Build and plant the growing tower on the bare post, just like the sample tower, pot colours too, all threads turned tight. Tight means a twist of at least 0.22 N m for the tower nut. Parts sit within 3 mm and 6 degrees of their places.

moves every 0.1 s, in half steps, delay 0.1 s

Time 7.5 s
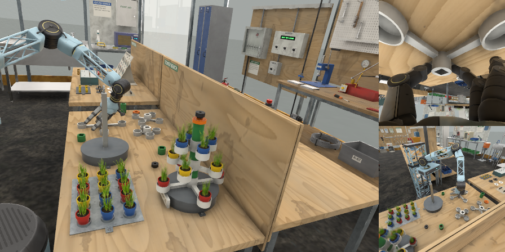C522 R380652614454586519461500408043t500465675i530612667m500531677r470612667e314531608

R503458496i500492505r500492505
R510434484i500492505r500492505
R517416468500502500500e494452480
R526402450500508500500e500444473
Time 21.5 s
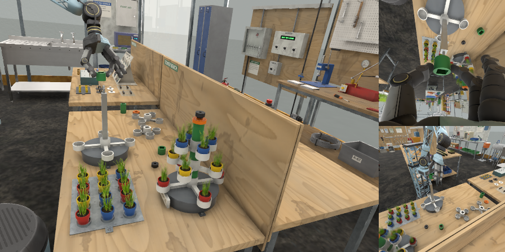C522 R408560530526587458585500553036t500470675i530598675m500529678r470598675e283457541

R515514485
R503514494
R501508497500500500500
hold
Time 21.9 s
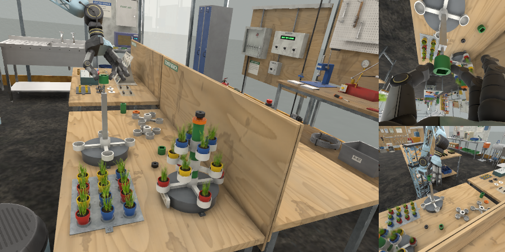C522 R411562527527586457584500554036t500470675i530598675m500529678r470598675e286458542

R500500500
hold
hold
R499506498501498497500
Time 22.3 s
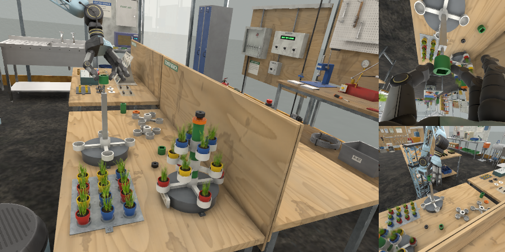C522 R411562527527587458584500554036t500470675i530598675m500529678r470598675e286458542

R497514499
R497522499
R500532500
R502542499
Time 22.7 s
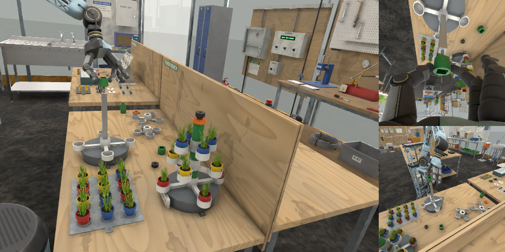C522 R410566527528586458584499555036t500470675i530598675m500529678r470598675e286458542

R500544500
R500542500e511514530
R500540500e510514528
R498542501499500498500
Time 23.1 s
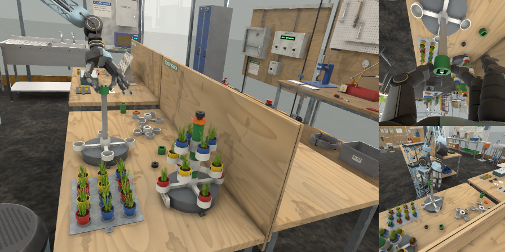C522 R411575527528586458584499555036t500470675i530598675m500529678r470598675e289460548

R500548500496500497500
R498560501491500496500
R497570504486500491500
R497578504483500489500
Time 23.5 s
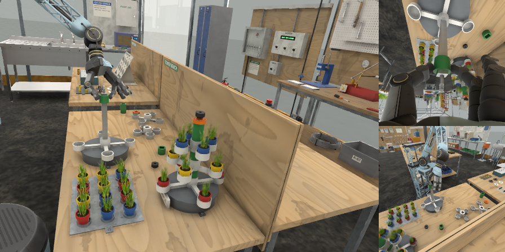C522 R411588527531583453584500554036t500470675i530598675m500529678r470598675e292468561

R497580504483500489500e510566596
R499586503489500492500e520560577
R500586500
R499584498499500498500
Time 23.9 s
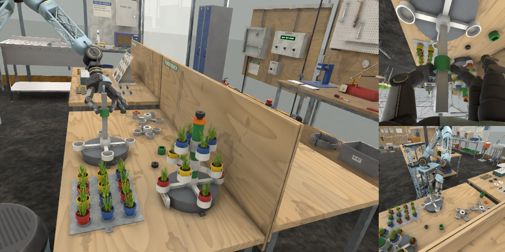C522 R410604527535576446584500554036t500470675i530598675m500529678r470598675e295478575

R500582500
R500578500
R500572500
R500562500
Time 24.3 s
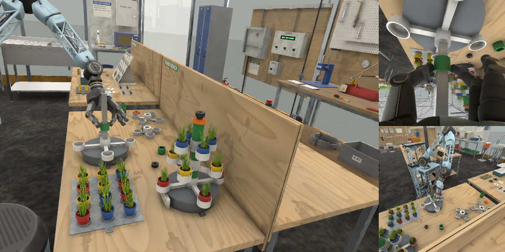C522 R410623527536576445584499554036t500470675i530598675m500529678r470598675e304491587

R500552500
R500534500
R500518500t500507499i500499500m500489497r500499500
R500508500t500502499m500496499
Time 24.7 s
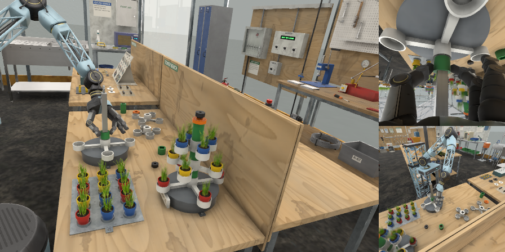C522 R410631527536576446584499554036t500470675i530598675m500529678r470598675e307497590

Rt500499500i500501500m500501500r500501500
Ri500501500r500501500
Rt500499500m500501500
Rt500499500m500501500
Rt500497500m500503500
Rt500492500i500508495m500507500r500508495
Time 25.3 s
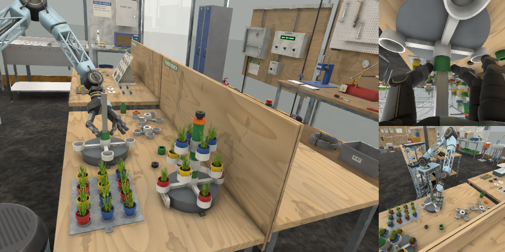C522 R410631527536576446584499554041t500467676i530599675m500532678r470598675e307497590

Rt500491500i500514491m500507500r500514491
Rt500493500i500516490r500516490
Ri500516489m500503500r500516489
R496496502i500513490r500513490
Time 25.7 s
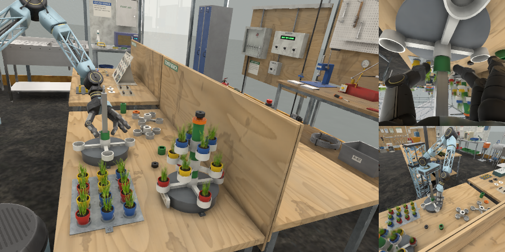C522 R410631527536576446584499554055t500460676i530612667m500538678r470612667e307497590

R491484514t500496500i500509492m500504500r500509492
R484472531i500506495r500506495
R483468558500498500500
R488472585500496500500
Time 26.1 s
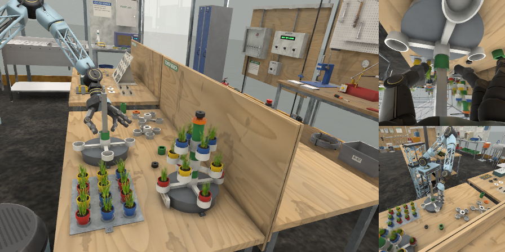C522 R408627532536576446584499554061t500457675i530624657m500541678r470624657e304495590

R503482609501488502500
R514490621505476504500
R524498623505466506500
R529500620508458507500
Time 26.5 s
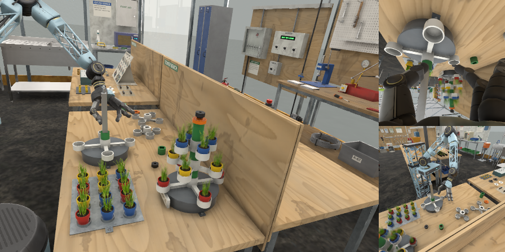C522 R409624555541578452576500565063t500456675i530625657m500542678r470625657e296492590

R532504618509452509500
R535506615507446510500
R536508612508444511500
R536508612508442511500
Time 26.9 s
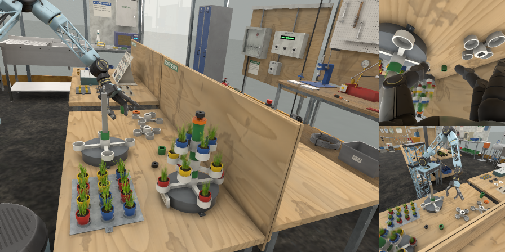C522 R416625581549583472549501587063t500456675i530625657m500542678r470625657e299488585

R536506603506444512500
R533508598506446512500e570492452
R535508597505448513500e565504464
R535508597504448512500e567514472
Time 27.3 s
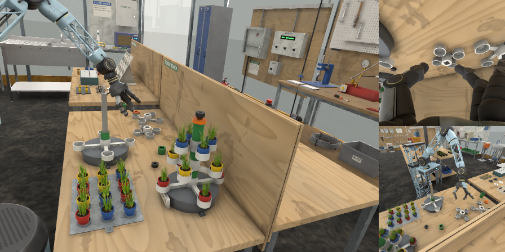C522 R423627603548588494512501599063t500456675i530625657m500542678r470625657e312485576

R537510600502448512500e576520472
R540514603501450511500e589530467
R542516607501452511500e597542470
R543518613501454511500e595558480
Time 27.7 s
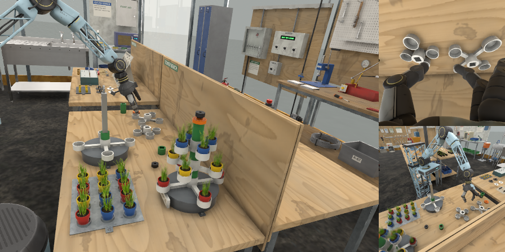C522 R432630629538592510471501596063t500456675i530625657m500542678r470625657e331493571

R542524616500458509500
R540532612499468507500
R536538599500480504500
R526542576501490502500
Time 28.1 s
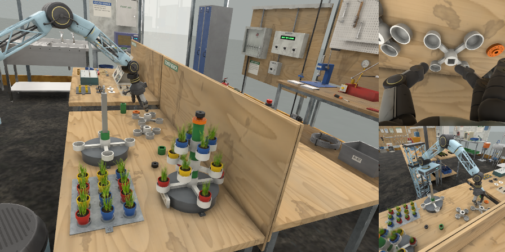C522 R439635650530594516451501587063t500456675i530625657m500542678r470625657e344506572

R517544550
R510538524
R505528506
R502514499
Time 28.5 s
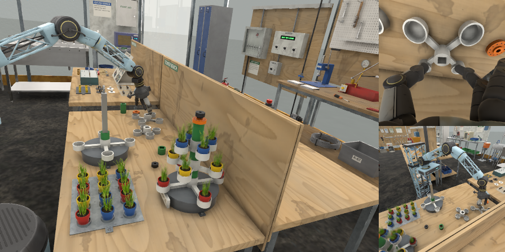C522 R442643659529594517449501586063t500456675i530625657m500542678r470625657e349520578

hold
hold
hold
R499510498
R497522499t500501500m500498500
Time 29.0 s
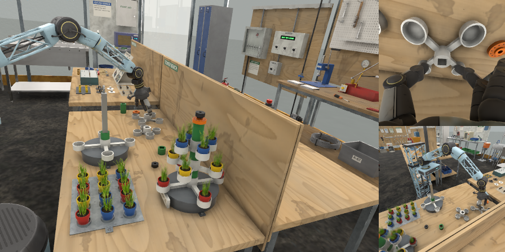C522 R442644659529594517449500586063t500456675i530625657m500542678r470625657e349520578

R497530499t500505500m500495500
R500530500t500506500m500494500
R500524500t500509500m500491500
R500516500t500510500m500495500
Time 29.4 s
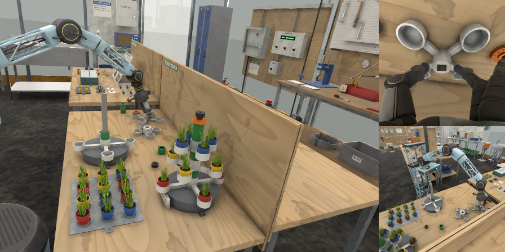C522 R442649659529594517449500586056t500459676i530625657m500538678r470625657e350523579

R500508500t500504500m500495500
R500504500t500505500m500495500
Rt500501500m500495499
Rt500506499i500497503m500489497r500497503
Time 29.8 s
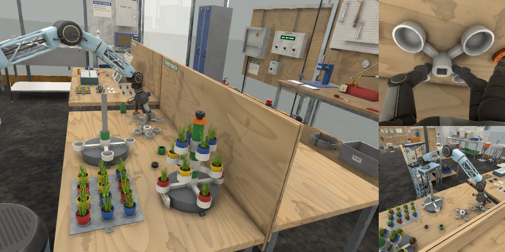C522 R442652659529594517449500586045t500465676i530625657m500533678r470625657e350525580

Rt500510497i500492506m500482495r500492506
Rt500511497i500491508r500491508
R500498500t500512497i500492506m500482495r500492506
R501482497i500492506r500492506
R499460494i500492506r500492506
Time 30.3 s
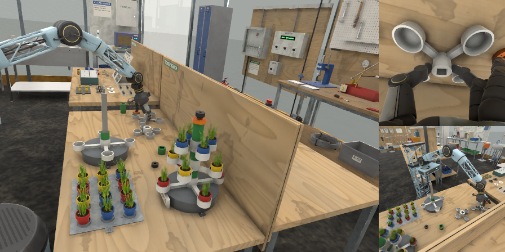C522 R442652659529594517449500586043t500466675i530616664m500532678r470616664e350525580

R494434480i500492505r500492505
R490416464i500492505r500492505
R486406442500504500500
R483400428500510500500i500494503r500494503
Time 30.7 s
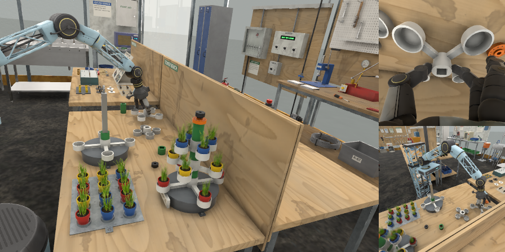C522 R440637654530594518449500586042t500466675i530605671m500532678r470605671e346509573

R480402418501518502500
R479406416499526503500e443412464
R478410415498532501500i500496502r500496502
R474410416498538501500i500496502r500496502
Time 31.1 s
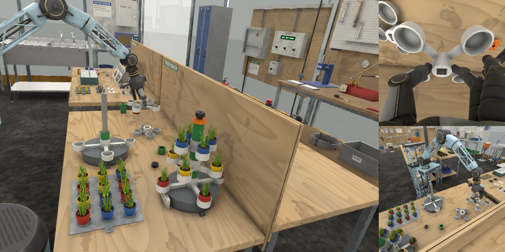C522 R436617636532594514462499592042t500466675i530600674m500532678r470600674e335490564

R475412414498542501500
R480414414498544501500
R478418415496546502500i500498501r500498501
R478420415496548502500
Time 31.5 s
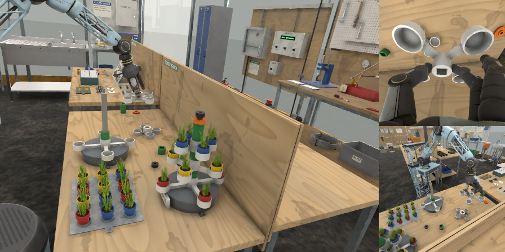C522 R432601620534594506487499599042t500466675i530597676m500532678r470597676e325480560

R480420414498550501500
R480420414498552501500
R479422412498552501500
R479424412498552501500
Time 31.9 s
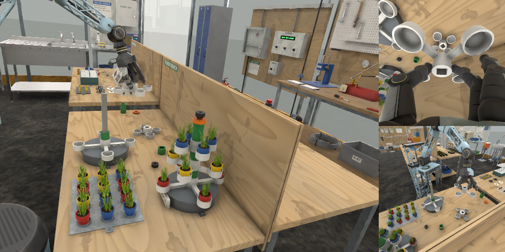C522 R427583599533594492527499596042t500466675i530596676m500532678r470596676e311469552

R478424410498552501500
R478426410498552501500
R479430407496552502500
R480432405496550502500
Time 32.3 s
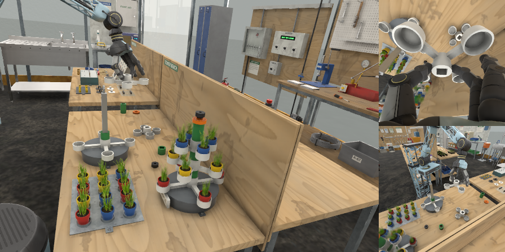C522 R422567580528594481560499580042t500466675i530596676m500532678r470596676e304463545

R479436398498548501500
R478442394498546501500
R477452388498542501500
R478468385498538501500
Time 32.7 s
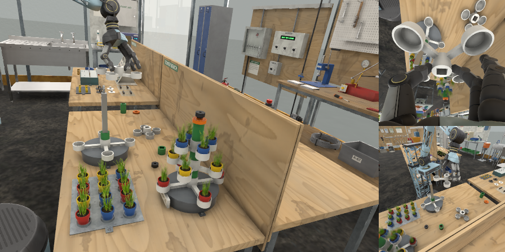C522 R417556561520594473581499559042t500466675i530596676m500532678r470596676e300459539

R478486381498530501500
R483504385498522501500
R485522406498512501500
R487532432
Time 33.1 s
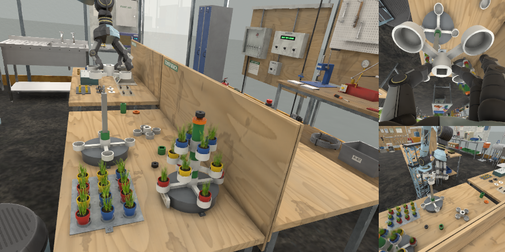C522 R412553534513594469592499538042t500466675i530596676m500532678r470596676e295455527

R493532461
R498528483
R501516497
R500506500
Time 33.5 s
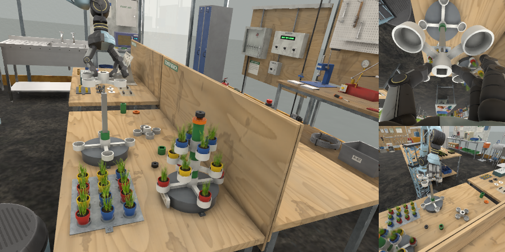C522 R411559527513594469593500537042t500466675i530596676m500532678r470596676e296455526

R499500498
hold
hold
hold
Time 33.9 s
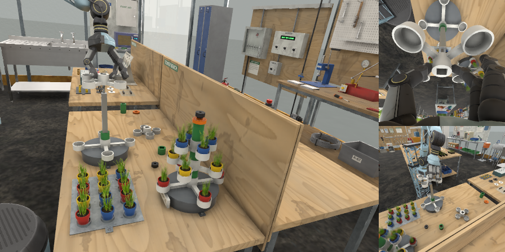C522 R411560527513594468593500538042t500466675i530596676m500532678r470596676e296455527

R499504503
R499512503
R501524502e504506516
R500532500
R498538501
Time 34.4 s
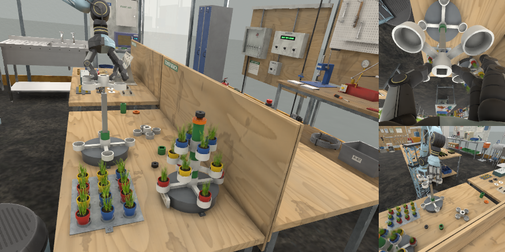C522 R411563527513594468593500537042t500466675i530596676m500532678r470596676e297455528

R499538498
R499538498
R500538500
R500542500497500499500
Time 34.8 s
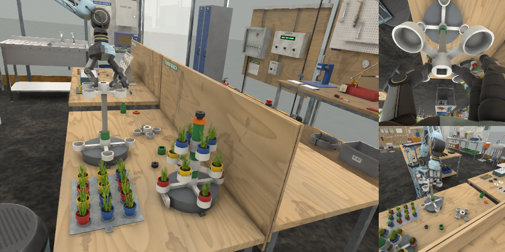C522 R411572527513594468593500537042t500466675i530596676m500532678r470596676e300457532

R501550502494500497500
R498560505482500491500
R497572506468500487500
R497580508460500485500
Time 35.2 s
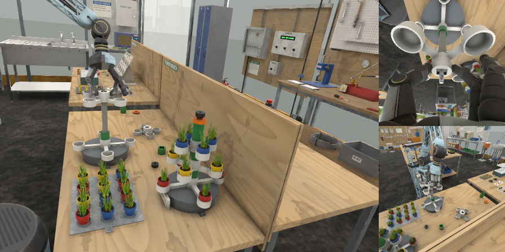C522 R411584527516590460593500537042t500466675i530596676m500532678r470596676e303462543

R498584505460500485500e520560611
R499584503474500489500e527554585
R498582501488500495500
R499578498
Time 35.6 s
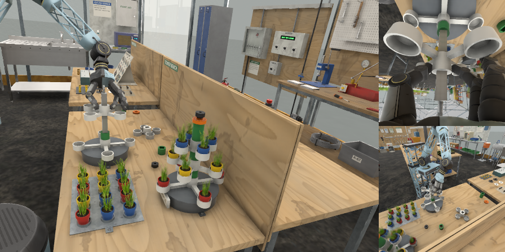C522 R411599528523578442593500537042t500466675i530596676m500532678r470596676e307471559

R499572498
R500564500
R500552500
R500530500
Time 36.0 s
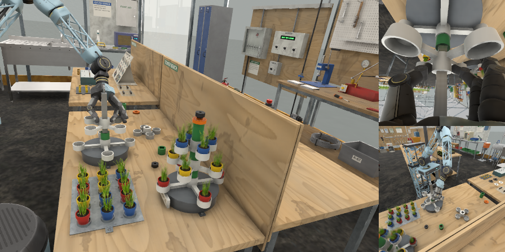C522 R411615528523577440593500537042t500466675i530596676m500532678r470596676e313480569

hold
hold
hold
R500502500
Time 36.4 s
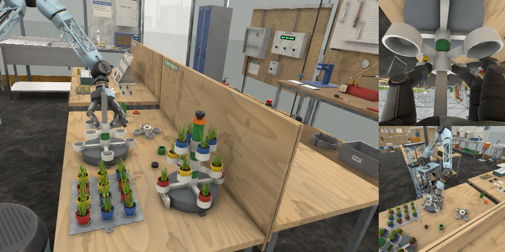C522 R411619528523577440593500537042t500466675i530596676m500532678r470596676e314482571

R500504500t500509498i500499500m500487497
R500506500t500503499m500495499
Rt500499500i500501500m500501500
Ri500501500
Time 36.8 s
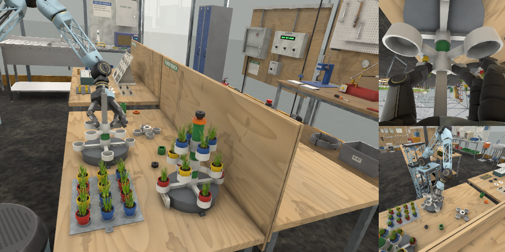C522 R411619528523577440593500537043t500466675i530595676m500532678r470596676e315482571

R500500500t500499500m500501500
Rt500499500
Rt500497500m500503500
Rt500492500i500509495m500507500r500510495
Rt500491500i500516491m500508500r500517490
Rt500494500i500521487r500521487
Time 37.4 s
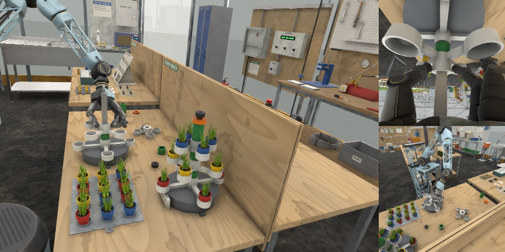C522 R411620528523577440593500537051t500462676i530597676m500536678r470597676e315482571

Ri500519487r500519487
R497490506r500513490
R491474521i500508493r500508493
R491462539
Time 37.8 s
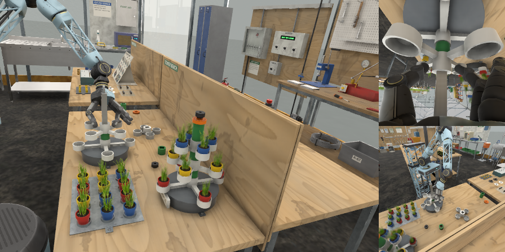C522 R411619528523577440593500537062t500457676i530620661m500542678r470620661e314482571

R497462556i500503497
R516470561503500501500i500505496
R537478558505502502500r500501499
R568488544509504504500t500502500i500503497m500497500
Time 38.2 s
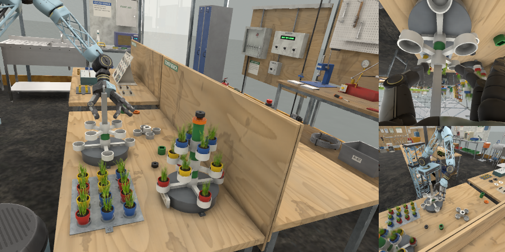C522 R411611539524577441593500537062t500456676i530621660m500542678r470624657e310479570

R600498531512504505500t500503500m500495500r500499501
R617510516517504507500t500501500m500499500r500501500e589540485
R619520503519504506500t500502500m500497500r500500501
R618530497521504505500t500501500m500501500
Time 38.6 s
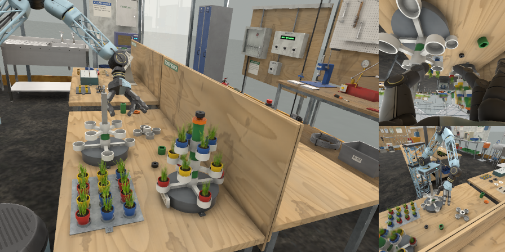C522 R429611546519583447594501534058t500458676i530624657m500539678r470625657e324485568

R619546494521506505500m500500501
R616560494521506505500m500501500r500501499
R613570493520504503500
R606576492517502502500
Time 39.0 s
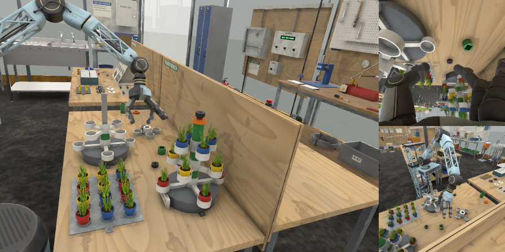C522 R456622546512590459596501530057t500459676i530624657m500539678r470624657e352503559

R599580491514502502500
R585578494510502502500
R563568496506500499500
R541558497
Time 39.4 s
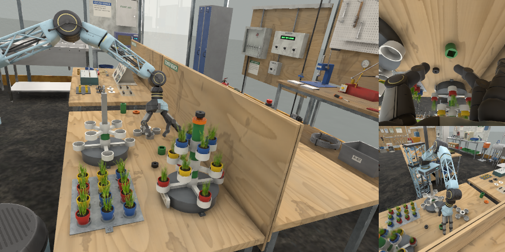C522 R474636545508594466596502528058t500459676i530624657m500539678r470625657e366518554

R520544499
R506530499
R503514501
R500506500
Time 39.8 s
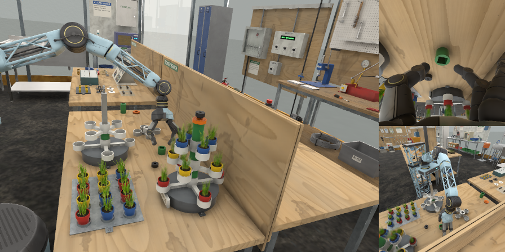C522 R480645545509594467596501528058t500459676i530624657m500539678r470625657e371528553

hold
hold
hold
hold
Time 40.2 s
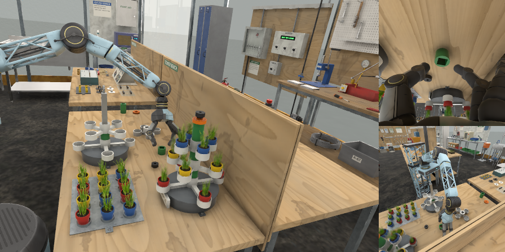C522 R480646545510594467596500528058t500459676i530624657m500539678r470625657e371528553

R500510500
R500520500t500501500m500498500
R500528500t500505500m500495500
R500528500t500506500m500493500
R499522498t500509500m500491500
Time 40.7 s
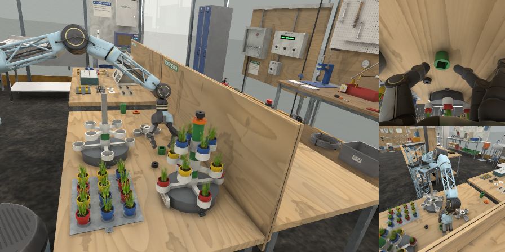C522 R480650545509594467596500528055t500460676i530624657m500538678r470625657e372530553

R499516498t500510500m500490500
R500508500t500503500i500499501m500496499r500499501
R498504501i500501500m500499500r500500499
Rt500502499i500499501m500495498r500499501
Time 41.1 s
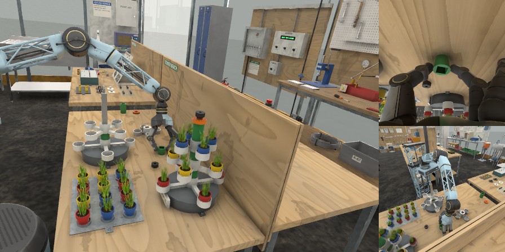C522 R480653545510594467596500528038t500468676i530624657m500529678r470625657e373532554

Rt500507498i500495505m500489497r500494505
Rt500510498i500491507m500485496r500493506
Rt500510498i500491507r500492506
R500496500i500492506r500492506
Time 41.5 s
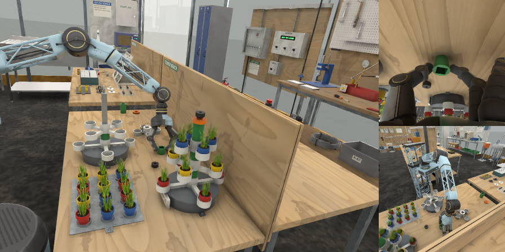C522 R480654545510594467596500528036t500468675i530618663m500528677r470619662e373532554

R500476500i500492505r500492506
R496452497i500492505m500486496r500492505
R481424494i500492505r500492505
R465404489i500492505r500492505
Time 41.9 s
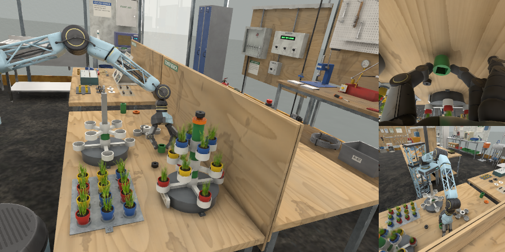C522 R479649545510594467596500528036t500469676i530609669m500528677r470611668e372529553

R450388486500498500500i500492505r500492505
R441384481500494500500i500493504r500492505
R435384480498492501500r500492504
R433384479499492503500
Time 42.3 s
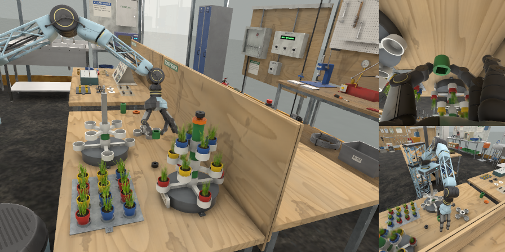C522 R470627542511594468595499530036t500469676i530600674m500528677r470601673e361508552

R430384478499490503500
R429384476499488503500i500499500r500497501
R427386477499488503500
R427388477498486501500
